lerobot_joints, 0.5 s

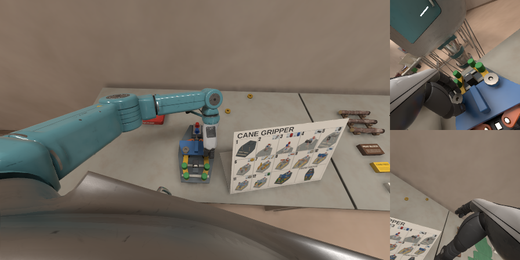R joints 93 70 -44 112 82 -103 36, 426 -362 1298, 0 0 -100, 100 0 0, 96, tips 15 -12 123, 21 106 124, 4 106 125. L joints 61 12 -80 69 95 -90 -105, 372 37 873, 1 0 -100, 93 37 1, 22, tips 15 -28 125, 24 -64 125, 6 -65 125. Torso joints 385. Base. Head 15 57. Camera 111 18 1427, 52 14 -84, 26 -97 0
{"right_j1.pos": 93.4, "right_j2.pos": 69.8, "right_j3.pos": -44.5, "right_j4.pos": 112.1, "right_j5.pos": 82.1, "right_j6.pos": -103.3, "right_j7.pos": 36.4, "right_grip.pos": 100, "right_thumb_x.pos": 15.0, "right_thumb_y.pos": -12.0, "right_thumb_z.pos": 123.1, "right_index_x.pos": 21.2, "right_index_y.pos": 105.6, "right_index_z.pos": 124.3, "right_middle_x.pos": 4.0, "right_middle_y.pos": 106.3, "right_middle_z.pos": 125.3, "left_j1.pos": 61.3, "left_j2.pos": 11.9, "left_j3.pos": -79.6, "left_j4.pos": 68.8, "left_j5.pos": 94.7, "left_j6.pos": -89.9, "left_j7.pos": -104.7, "left_grip.pos": 23, "left_thumb_x.pos": 14.9, "left_thumb_y.pos": -27.5, "left_thumb_z.pos": 124.5, "left_index_x.pos": 24.4, "left_index_y.pos": -64.4, "left_index_z.pos": 125.4, "left_middle_x.pos": 5.7, "left_middle_y.pos": -64.9, "left_middle_z.pos": 125.2, "t1.pos": 384.7, "forward.pos": 0.0, "left.pos": 0.0, "turn_left.pos": 0.0, "pan.pos": 15.1, "tilt.pos": 57.3}

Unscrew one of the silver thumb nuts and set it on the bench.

{"right_j1.pos": 93.4, "right_j2.pos": 69.7, "right_j3.pos": -44.5, "right_j4.pos": 112.1, "right_j5.pos": 82.1, "right_j6.pos": -103.3, "right_j7.pos": 36.4, "right_grip.pos": 100, "right_thumb_x.pos": 15.0, "right_thumb_y.pos": -12.0, "right_thumb_z.pos": 123.1, "right_index_x.pos": 21.2, "right_index_y.pos": 105.6, "right_index_z.pos": 124.3, "right_middle_x.pos": 4.0, "right_middle_y.pos": 106.3, "right_middle_z.pos": 125.3, "left_j1.pos": 49.5, "left_j2.pos": 31.7, "left_j3.pos": -73.0, "left_j4.pos": 99.0, "left_j5.pos": 73.8, "left_j6.pos": -56.2, "left_j7.pos": -38.0, "left_grip.pos": 8, "left_thumb_x.pos": 16.9, "left_thumb_y.pos": -48.5, "left_thumb_z.pos": 118.5, "left_index_x.pos": 22.4, "left_index_y.pos": -55.7, "left_index_z.pos": 122.4, "left_middle_x.pos": 5.8, "left_middle_y.pos": -55.3, "left_middle_z.pos": 121.3, "t1.pos": 384.2, "forward.pos": 0.0, "left.pos": -0.1, "turn_left.pos": 0.0, "pan.pos": 15.0, "tilt.pos": 57.3}
